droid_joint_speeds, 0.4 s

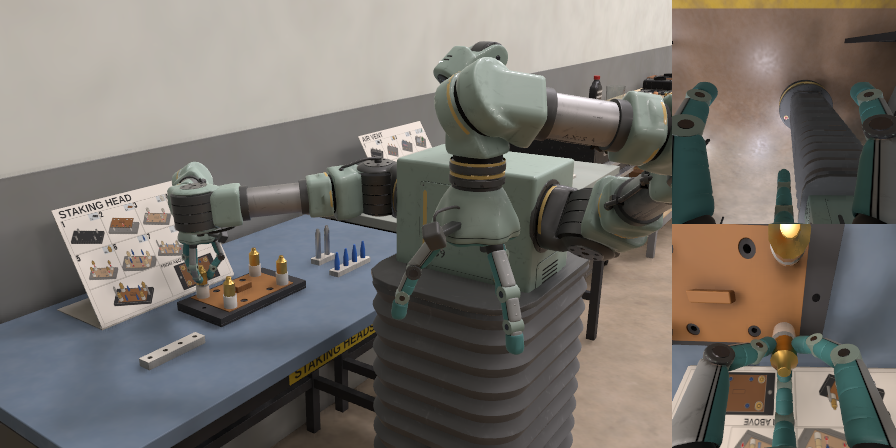R joints 85 39 95 94 59 107 40, 136 -691 83, -1 1 -100, 88 -47 -1, 20, tips 0 -18 145, 16 9 145, -16 10 145. L joints 128 38 -105 89 -105 125 -53, 486 229 366, 0 0 -100, 51 -86 0, 142, tips 0 82 147, 71 -41 147, -71 -41 147. Torso joints 392. Base. Camera 1139 569 698, -74 -61 -30, -63 77 -2

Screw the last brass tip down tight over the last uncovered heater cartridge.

[-0.31, -0.02, -0.10, 0.00, -0.01, 0.45, 1.47, 0.96, 0.000, 0.000, 0.000, -0.002, 0.002, -0.002, 0.001, -0.006, -0.003, 0.00, 0.00, 0.00, 0.00, 0.00, 0.00, 0.00, 0.00, 0.000, 0.000, 0.000, 0.000, 0.000, 0.000, 0.000, 0.000, 0.000, 0.000, 0.000, 0.000, 0.000]
